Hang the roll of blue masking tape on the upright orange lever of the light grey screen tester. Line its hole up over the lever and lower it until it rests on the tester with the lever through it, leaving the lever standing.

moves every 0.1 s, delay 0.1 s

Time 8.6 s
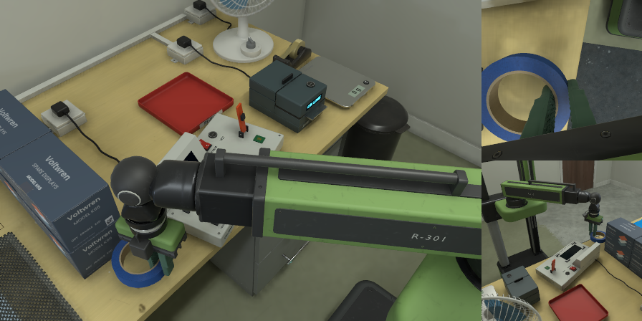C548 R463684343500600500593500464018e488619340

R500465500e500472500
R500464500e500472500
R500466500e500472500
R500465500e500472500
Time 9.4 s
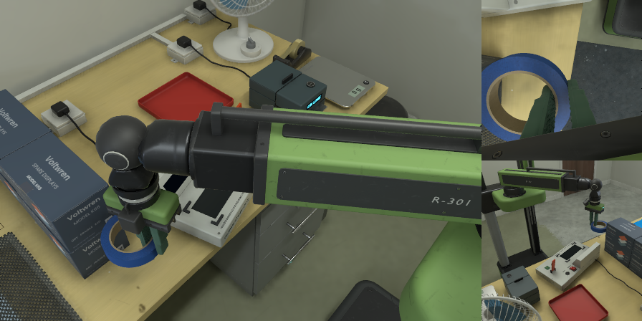C548 R463664343500600500593500464018e487599340

R500477500e501477499
R500486500
hold
hold
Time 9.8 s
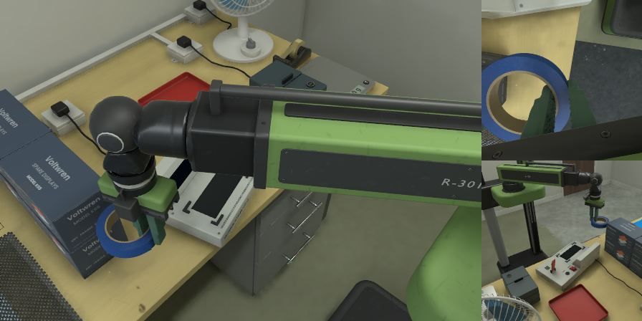C548 R463657343500600500593500464018e487590340

hold
R509500512
R518500526
R528500540500501500500
R533500548501502500500
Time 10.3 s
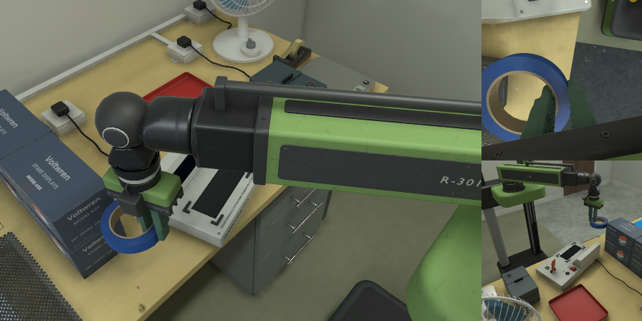C548 R465657347500600500593500464018e490590343

R534500552501502500500
R534500555
R533500556501501500500
R533500557501502500500
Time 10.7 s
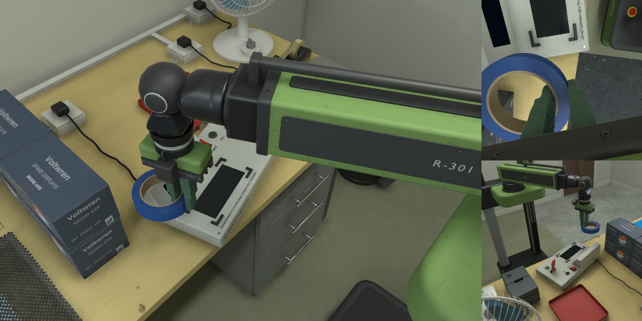C548 R477657364500600500592500462018e501590357

R532500557
R531500557
R531500557501501499500
R531500558501502499500
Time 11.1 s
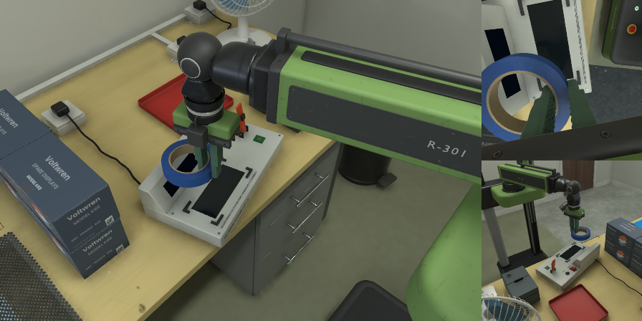C548 R486657381499600500592501460018e510590372

R530500558
R530500558500502500500
R530500558
R530500558501502500500
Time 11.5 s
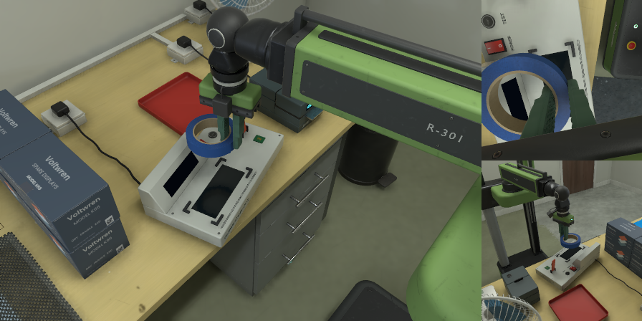C548 R498657403500600500591500459018e518590389

R530500558
R529500556501502499500
R526500549
R521500539
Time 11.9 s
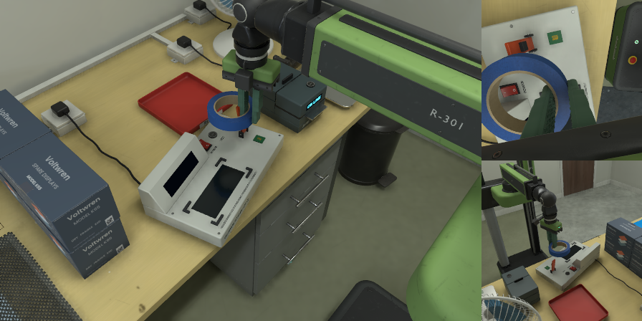C548 R508657423500600499590500457018e526590406

R513500524
hold
hold
hold
